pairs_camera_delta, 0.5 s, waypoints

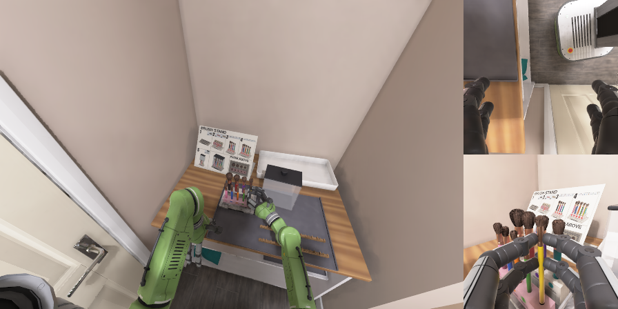R 96 187 777, -49 -55 68, 87 -31 38, 2, tips 19 -9 146, 18 9 146, -18 9 146, -18 -9 146. L -110 325 585, 5 76 64, -26 63 -73, 126, tips 18 74 147, 18 -74 147, -18 -74 147, -18 74 147. Base. Camera 1606, 0 -78 -62

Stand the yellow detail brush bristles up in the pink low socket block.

R: position x=+0 y=+17 z=+14 grip=-2 thumb thumb_x=+0 thumb_y=+13 thumb_z=-6 index index_x=+0 index_y=-19 index_z=-9 middle middle_x=+0 middle_y=-18 middle_z=-9 ring ring_x=+0 ring_y=+19 ring_z=-9 | L: position x=+0 y=+0 z=+0 rotation rx=+0.0 ry=+0.0 rz=-0.1 | base forward=+0 left=+0 turn_left=+0.0
